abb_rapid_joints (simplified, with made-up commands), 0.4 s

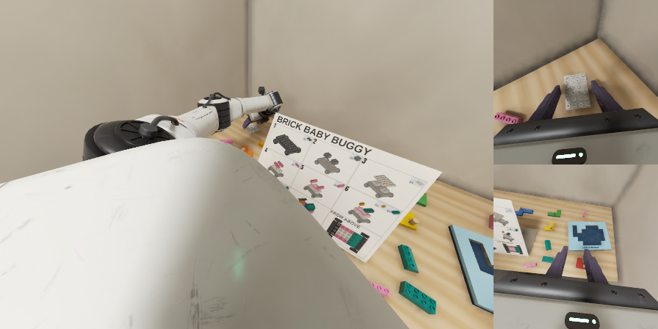R joints 105 66 -83 115 -93 70 27, 533 -233 324, 58 27 -77, 42 -91 0, 40. L joints 56 55 -59 42 -146 72 88, 482 754 33, -3 64 -76, 100 6 1, 77. Torso joints 373. Base. Head 63 47. Camera 106 71 541, 31 61 -73, 89 -45 0
T_ROB_R: MoveAbsJ [105.0,65.9,-83.1,115.2,-93.3,70.1,27.5], v10, fine, tool0;
T_ROB_R: g_MoveTo 40.4;
T_ROB_L: MoveAbsJ [56.4,54.9,-59.0,41.6,-145.5,71.7,87.8], v10, fine, tool0;
T_ROB_L: g_MoveTo 76.7;
Set_torso [372.6];
Set_base [0.0,0.0,0.0];
Set_head [63.0,47.1];

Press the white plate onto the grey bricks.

T_ROB_L: MoveAbsJ [56.2,52.8,-59.2,36.8,-145.7,68.4,86.9], v50, fine, tool0;
Set_head [62.9,47.1];
